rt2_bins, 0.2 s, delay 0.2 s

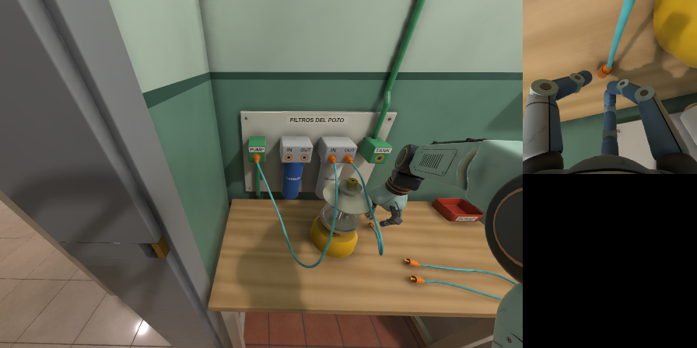R 544 -161 55, 17 2 -99, 71 69 13, 18, tips 0 -36 146, 4 2 144, -9 6 147. Base. Camera 111 213 523, 82 3 -57, 4 -100 0

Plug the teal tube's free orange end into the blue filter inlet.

0 128 129 121 128 129 129 224 128 128 128 128 128 128 128 128 128 128 128 128
